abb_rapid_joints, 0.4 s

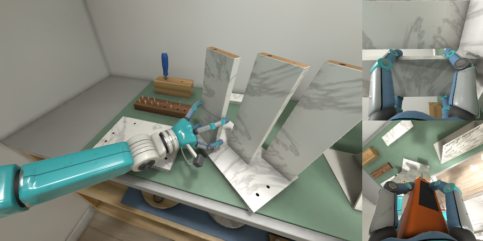R joints 109 57 -74 82 -65 104 38, 471 -209 543, 2 3 -100, -97 -26 -2, 38, tips 0 -28 121, 26 0 122, 0 23 122, -25 0 122. L joints 12 15 -44 77 4 16 60, 470 15 109, 70 -72 2, -49 -50 -71, 117, tips 0 61 124, 59 0 124, 0 -69 123, -67 0 124. Torso joints 621. Base. Head 16 41. Camera 157 23 383, 72 20 -66, 27 -96 0
T_ROB_R: MoveAbsJ [109.5,56.9,-74.3,82.3,-65.0,104.0,37.8], vmax, fine, tool0;
T_ROB_R: g_MoveTo 37.5;
T_ROB_R: Set_thumb [0.0,-27.8,121.2];
T_ROB_R: Set_index [25.5,0.0,121.9];
T_ROB_R: Set_middle [0.0,23.1,121.5];
T_ROB_R: Set_ring [-25.4,0.0,121.8];
T_ROB_L: MoveAbsJ [12.2,15.3,-44.2,77.2,4.3,16.1,59.5], vmax, fine, tool0;
T_ROB_L: g_MoveTo 116.5;
T_ROB_L: Set_thumb [0.0,61.1,124.2];
T_ROB_L: Set_index [58.7,0.0,124.0];
T_ROB_L: Set_middle [0.0,-68.8,123.0];
T_ROB_L: Set_ring [-67.0,0.0,123.9];
Set_torso [620.7];
Set_base [0.0,0.0,0.0];
Set_head [15.7,41.3];

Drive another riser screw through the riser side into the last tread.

T_ROB_R: MoveAbsJ [109.6,57.0,-74.2,82.2,-64.9,104.2,37.8], vmax, fine, tool0;
T_ROB_R: g_MoveTo 23.1;
T_ROB_R: Set_thumb [0.0,7.8,96.5];
T_ROB_R: Set_index [-21.5,0.0,78.9];
T_ROB_R: Set_middle [0.0,-22.4,77.9];
T_ROB_R: Set_ring [21.5,1.0,78.8];
T_ROB_L: MoveAbsJ [11.9,14.9,-44.3,76.1,4.2,17.3,59.4], vmax, fine, tool0;
T_ROB_L: g_MoveTo 102.6;
T_ROB_L: Set_thumb [0.0,31.6,123.7];
T_ROB_L: Set_index [13.7,3.0,115.0];
T_ROB_L: Set_middle [0.5,-36.3,126.0];
T_ROB_L: Set_ring [-26.5,5.5,123.4];
Set_base [0.1,0.0,0.0];
Set_head [15.6,41.3];
